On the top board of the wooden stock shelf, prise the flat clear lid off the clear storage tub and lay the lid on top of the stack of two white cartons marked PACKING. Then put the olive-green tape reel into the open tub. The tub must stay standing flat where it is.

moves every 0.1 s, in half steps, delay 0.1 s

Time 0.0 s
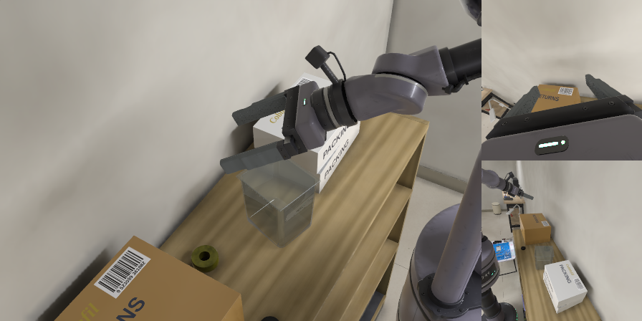C546 R490649403410543508513508599110e627595391

hold
R504502506497502501500
R511504517495506502500
R521506531492508505500
R527510542489510507500
R532514552487512506500
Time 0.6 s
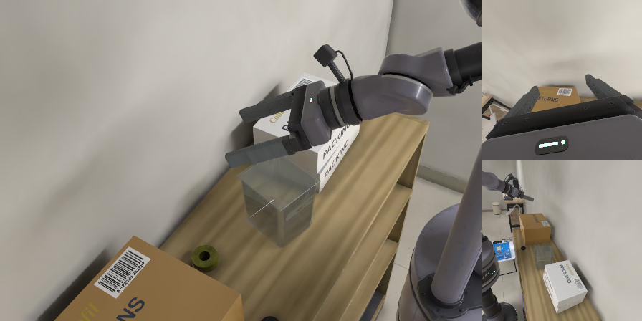C546 R493650407409540511517513598110e629595390

R535514557485512505500
R538516560481512506500
R539522563480512503500
R541530568478512503500
R540542576474510501500
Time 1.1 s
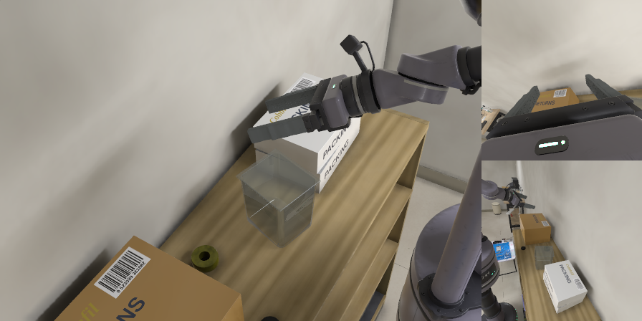C546 R503655423408538513526530592110e632596384

R538554578470506500500
R532564577470502500500
R522570574472498501500
R514576573473494503500
R514580567473496505500
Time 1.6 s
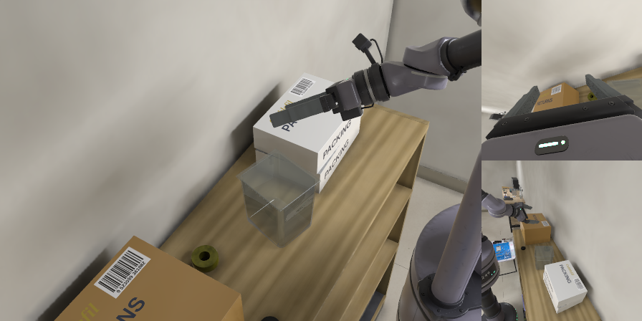C546 R512671443408539503526554580110e615593390

R522582561473500505500
R532582552471504504500
R541584547469508504500
R547584540470512502500
R552584534468516499500
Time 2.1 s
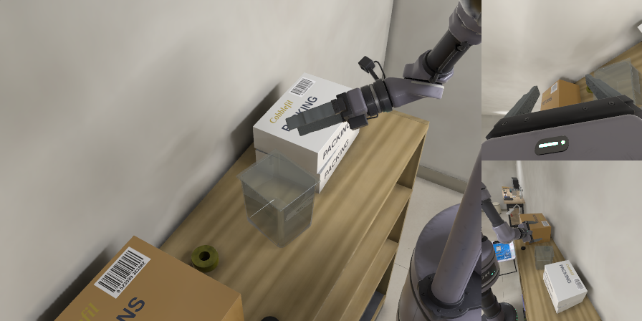C546 R520694458406534494524576561110e599600423

R554582526468518499500
R556580520469520497500
R555578518469520497500
R554578515470520495500
R551578512470520495500
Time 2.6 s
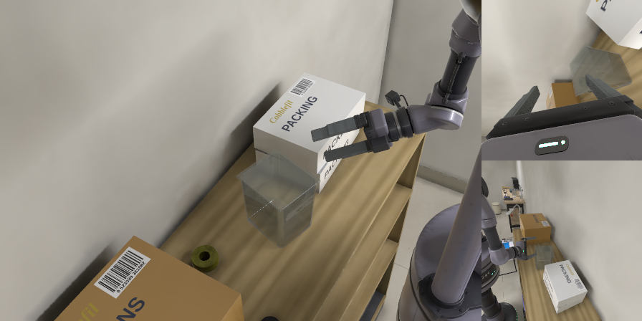C546 R535716464406533501532590531110e602614447

R548578509470522495500
R540572506474520497500
R533562503478516496500
R525546503482512496500
R515530501488508498500
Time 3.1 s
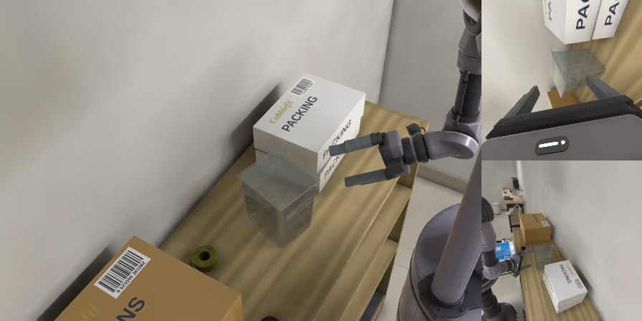C546 R546735466407536508536593501110e609630462

R508516501
R504508499499502497500
R502504501
R500502500
hold
hold
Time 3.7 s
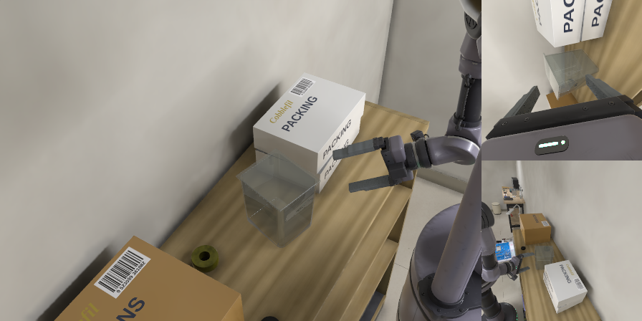C546 R548739467408538510537593497110e611633465

R498500499499500502460
R495500492500500511460
R488500485501500520460
R480502484503498527460
R474502484504498531460
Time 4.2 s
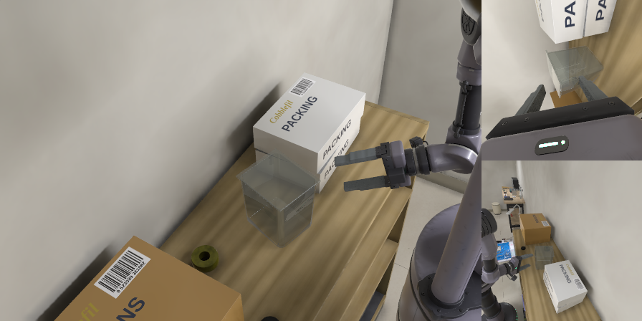C546 R546739464405528510528596497069e611639468

R472504488503500533470
R474504495502500530500
R477504500502500524500
R478504503502502518500
R478504501
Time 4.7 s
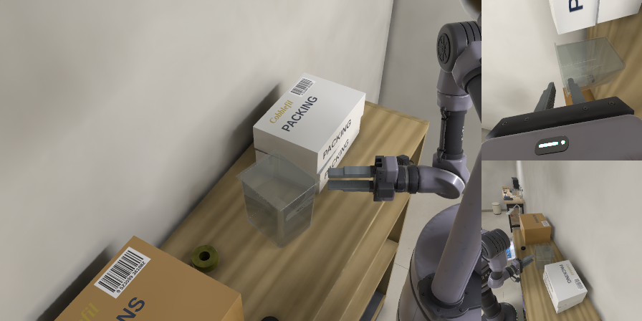C546 R539740463400502509502600500032e606659476

R481502500501500504500
R485500501499500502500
R489500502
R493500502501500498500
hold
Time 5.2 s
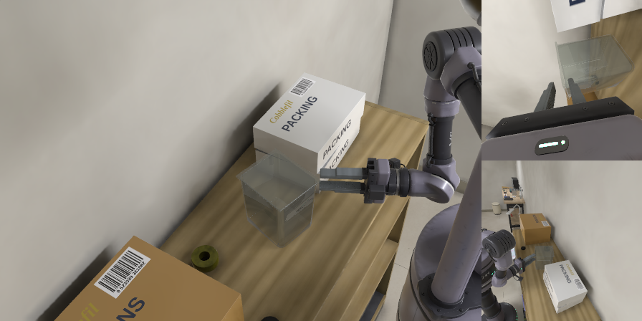C546 R535740463400499509499600500032e600663476

hold
R500500500500500500468
hold
hold
hold
hold
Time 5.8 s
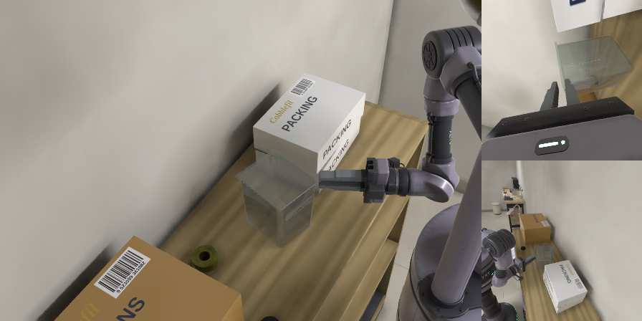C546 R535740463400500509500600500006e600663476

hold
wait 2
R500492500499500497500
R500486500498500493500
R501482498499500491500
R501480498499500491500
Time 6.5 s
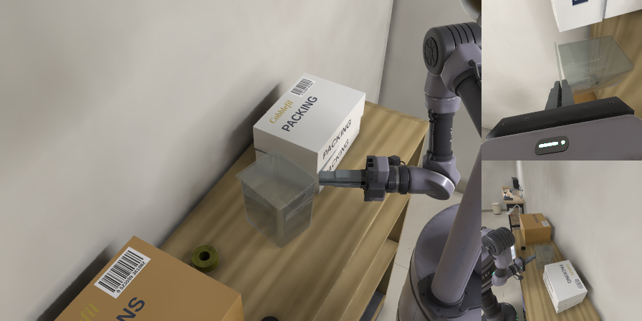C546 R535739463400503509503600500005e600659475

R500478500499500491500
R499478502500500489500
R500476500499500491500
R500470500500500494500
R500466500
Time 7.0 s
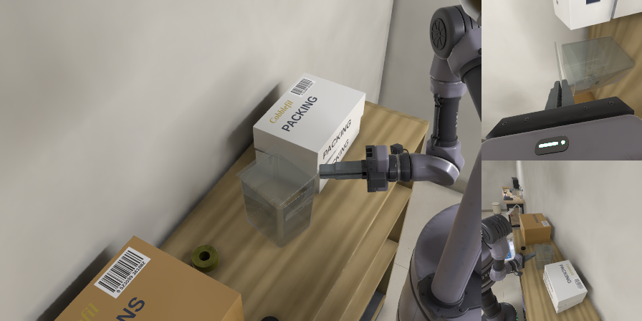C546 R535733463401512509512599499005e600646470

R500464500
R500476500
hold
hold
hold
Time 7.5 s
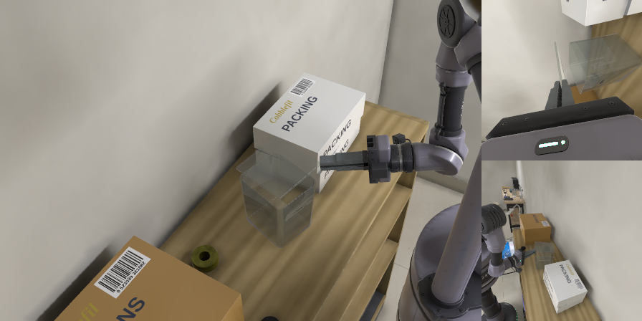C546 R535726463401514509514599499005e600638466

R499494515501506504500
R497486531502516507500
R498480548501524509500
R498478559502530511500
R500476566504534512500
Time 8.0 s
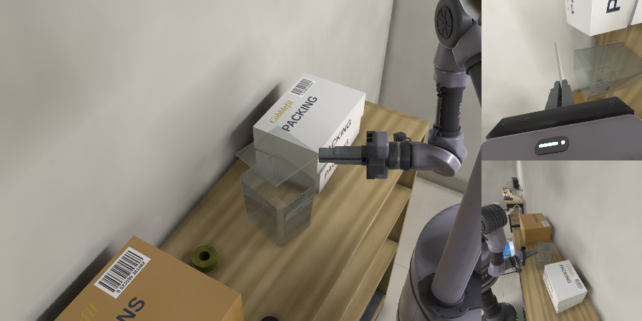C546 R534724469402510519509600498005e599638466

R501478568503538510500
R501480566502540507500
R504482565502540505500
R507484562501538503500
R509486558502538501500
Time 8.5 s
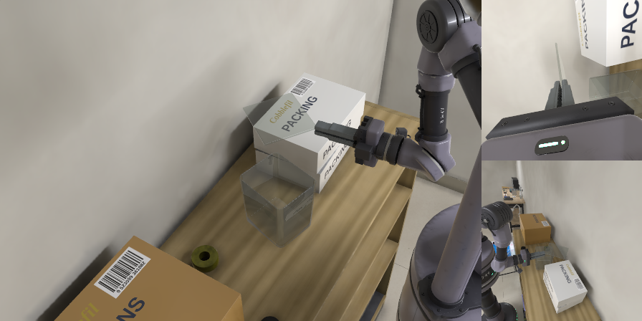C546 R534718487414502551502600499005e590638464

R511490553500540500500
R512496549498540499500
R514502543499538497500
R515506540499538497500
R517514534496540499500
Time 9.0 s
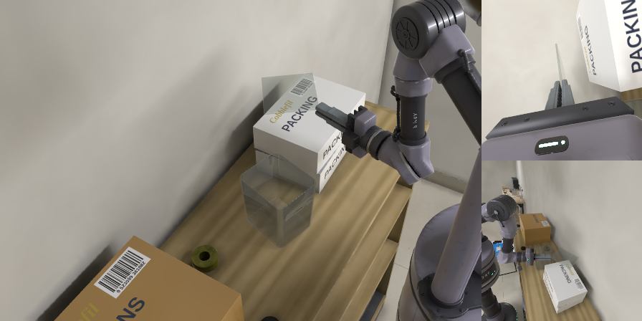C546 R537716501436503577502600498005e577635457

R518524528494540498500
R516542521492536497500
R516558514492532497500
R512562509494522498500
R507558505496512499500
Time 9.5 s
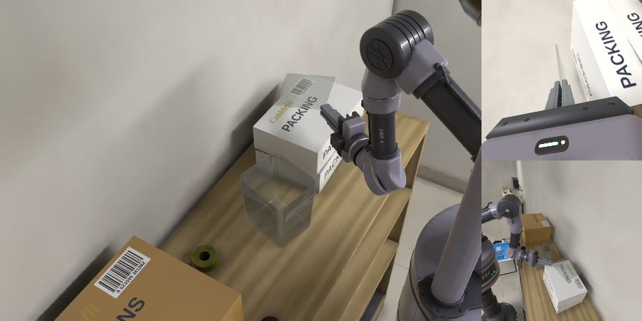C546 R542725508465508593502600492005e562640450

R504548501
R501536498
R501526498
R501518498501500498510
R500510500
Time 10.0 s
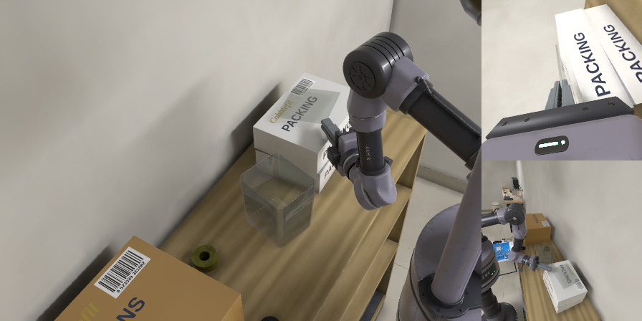C546 R543737509470510595503599490005e557651451

hold
hold
hold
hold
hold
hold
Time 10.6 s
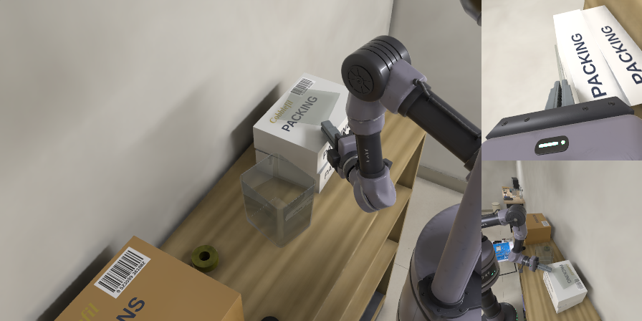C546 R543738509470510595503600491005e556652452

hold
hold
R500500500490500498500
R500502500481500495500
R500502500474500490500
R501502498470500489500
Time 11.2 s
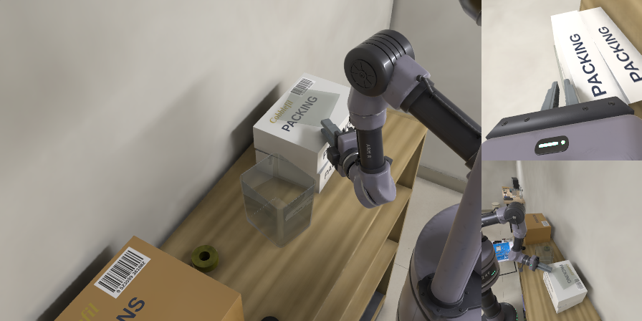C546 R543738509470517594505599484015e558648451

R501502496469500491500
R502500494467498490500
R502494488467498490500
R507488481469500491500
R508478471469500491500
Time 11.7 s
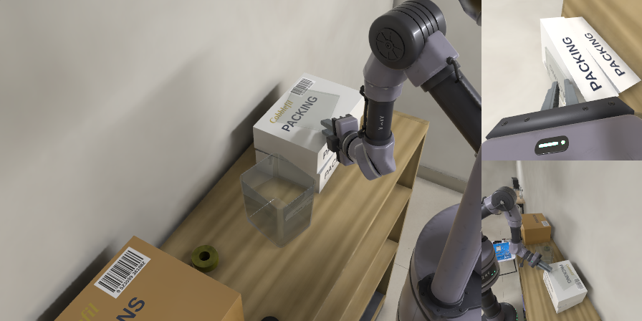C546 R543738508472545585514589457015e567628444

R508466460469500493540
R493462444468500499540
R472462430467498509540
R449466422468498518540
R433472420470500523540
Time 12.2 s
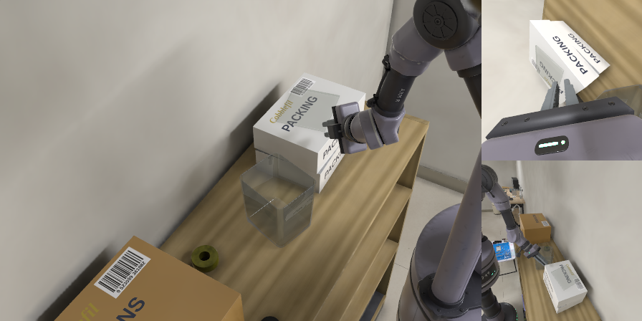C546 R542730495472567569516574434021e579609428

R422482423472502524540
R417490423474502525535
R415498424476502525500
R412504426476502525500
R411510428476504525500
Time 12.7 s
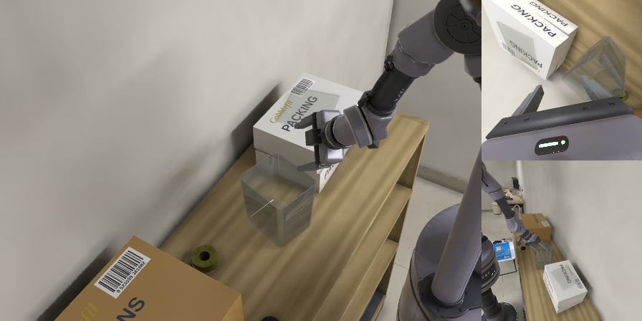C546 R522725473458574552501558419090e580604416

R411516429476504525500
R410524431475504523500
R412530432474504520500
R413538435472506518500
R417546436473506516500
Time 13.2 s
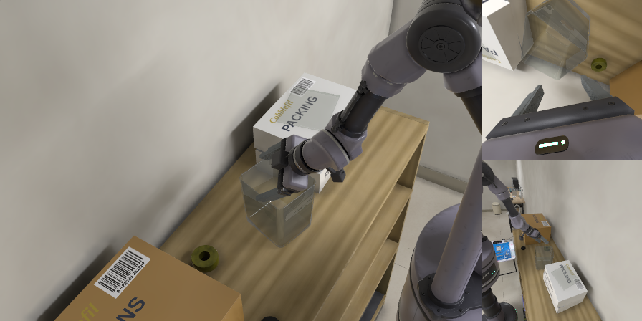C546 R498730455445574539487538408090e569608413

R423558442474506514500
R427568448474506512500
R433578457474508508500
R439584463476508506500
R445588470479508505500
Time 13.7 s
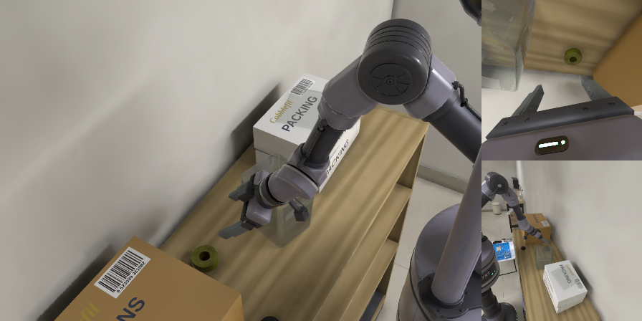C546 R478747440440576525477514404090e551622412

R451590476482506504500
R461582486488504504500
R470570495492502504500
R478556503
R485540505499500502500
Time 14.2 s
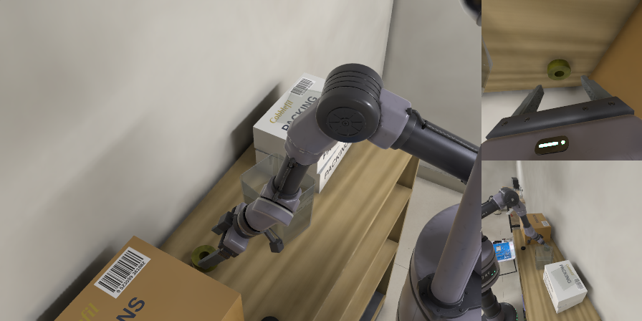C546 R466768435440578518472500404090e538642414

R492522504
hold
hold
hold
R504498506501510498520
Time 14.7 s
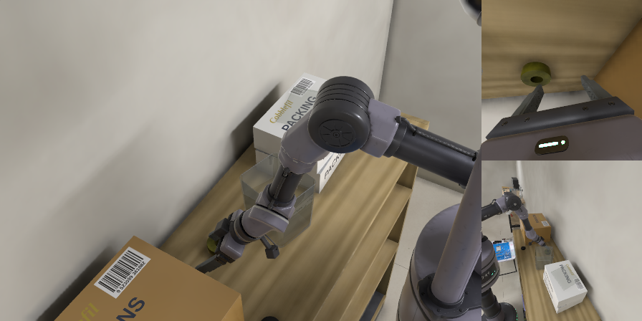C546 R464774436439577517472500404090e536648415

R508496513500520494500
R511498517498524493500
R515500518498526493500
R515502516496526492500
R512504515496522494500
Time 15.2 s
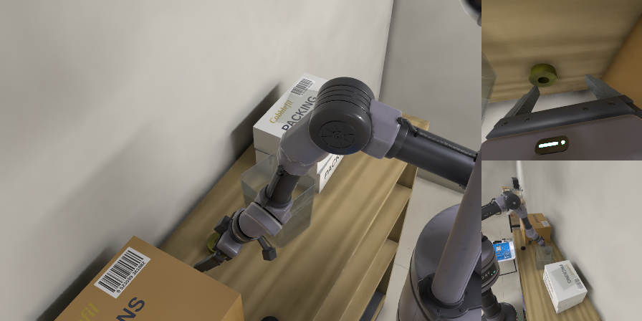C546 R467773439447580526456500410110e536646413

R510504512497518497500
R509502510499512497500
R505500504499506497500
hold
hold
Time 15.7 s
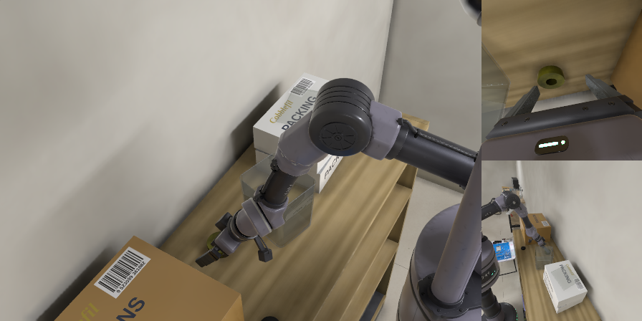C546 R469774442454583531444500417110e536646412

R505498508502508501480
R513494517502516501500
R515496518500518500500
R515502516498516499500
R514506516501514498500
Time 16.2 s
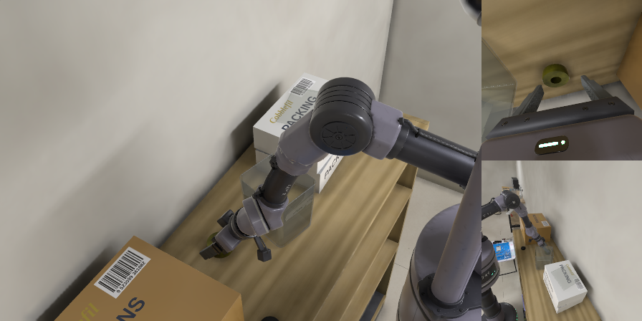C546 R471773445456583535437500423090e536646412

R510506512501512498500
hold
R502500501
hold
hold
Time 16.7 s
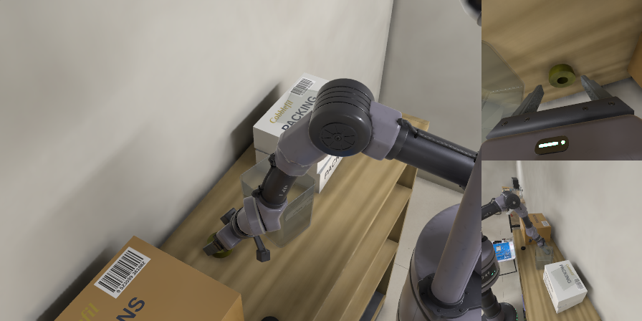C546 R474774447460583539430500428090e536646412

R493516502
R487532506
R488534509
R491526507
hold
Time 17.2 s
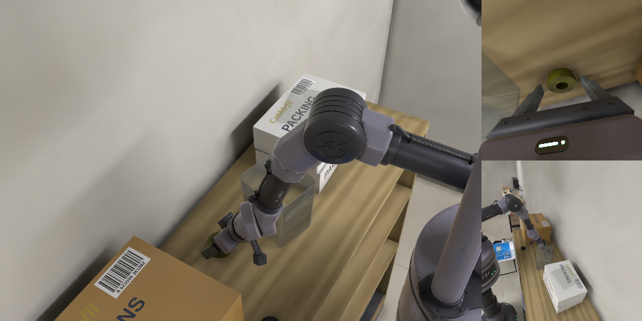C546 R471780448461583539430500428090e534651413

R500504500
hold
hold
R500500500500500500460
R500500500500500500460
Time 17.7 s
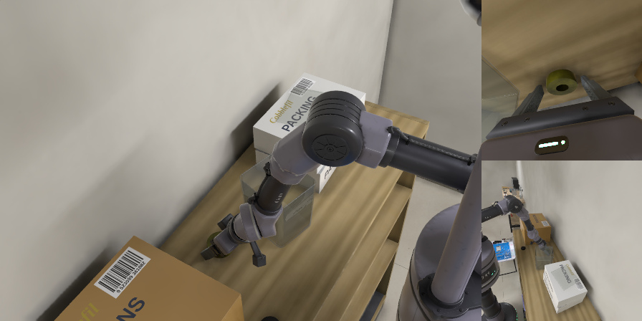C546 R471781449460583539430500428090e533653413

R500498500500500500460
hold
R500500500500500500460
R500502500500500500460
R500498500500500500490
R501480498500502500490
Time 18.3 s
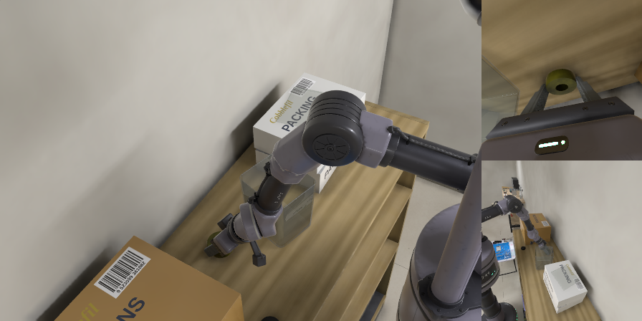C546 R471781449460583539430500428065e533653413

R504458495500502500490
R506440494500500500500
R508426495500496500500
R510414495501490498500
R513408494501484498500
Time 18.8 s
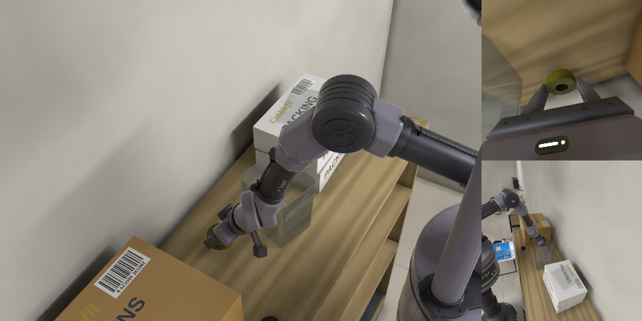C546 R472769447460583538431500428065e537642411

R514410497501476498500
R517416500499468496500
R518428504500464494500
R517442506502464494500
R519454507502464494500
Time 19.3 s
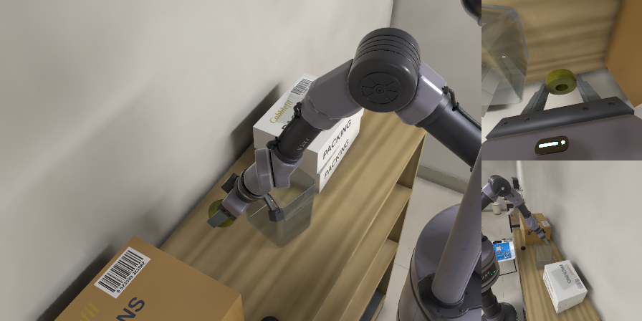C546 R476745447454584528451502413065e551623413

R520458509500464494500
R524464511501464492500
R527468514502464490500
R531472515502464488500
R532476516503466486500
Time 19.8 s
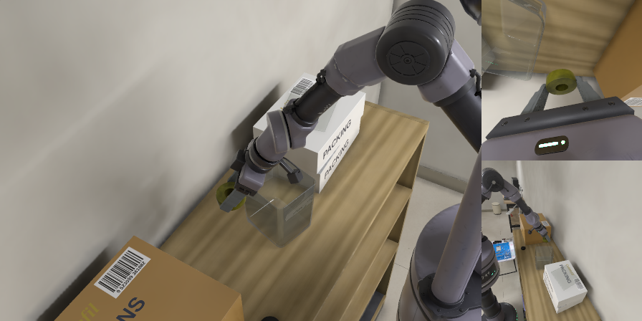C546 R482734449452587513483506402065e562615417

R532478518505466487500
R533480520505466485500
R535484521504468482500
R537490522505468481500
R537494522505468481500
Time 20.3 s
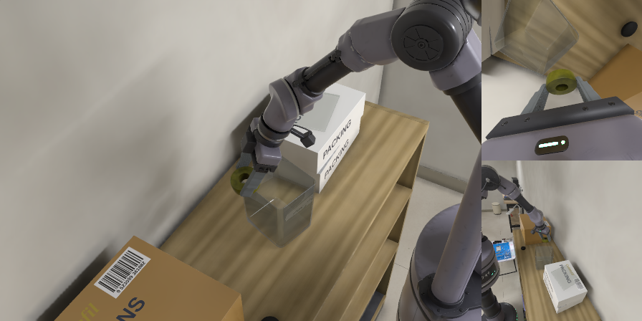C546 R491728454461592503516510402065e567612420

R538496524505470481500
R540498525506470479500
R540500525506470477500
R537502526504470476500
R537504526504472478500
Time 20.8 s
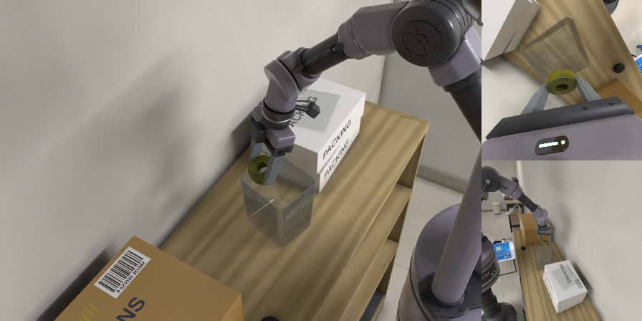C546 R501727460479598498545508411065e568613424

R535504526506474479500
R532504522505476481500
R526504516504482484500
R517502512504488489500
R508500507503494492500
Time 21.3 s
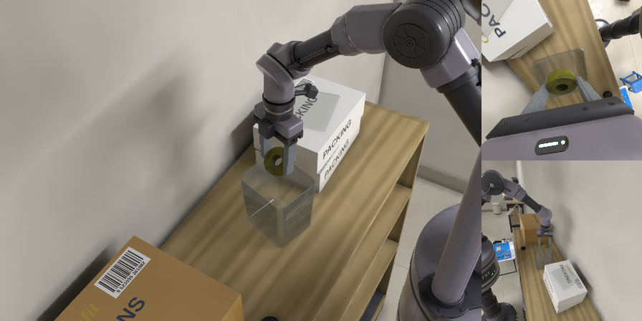C546 R510728466497600499565501424065e566616427

hold
hold
R502528501
R503556503
R501572504
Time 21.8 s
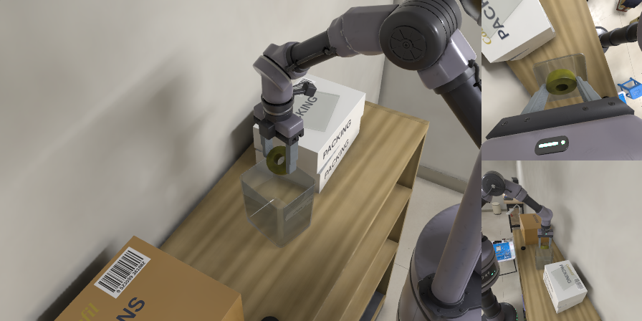C546 R512730467501600500567500426065e564618428

R501580504
R502584501
R501582498501502503500
R500578500
R500572500
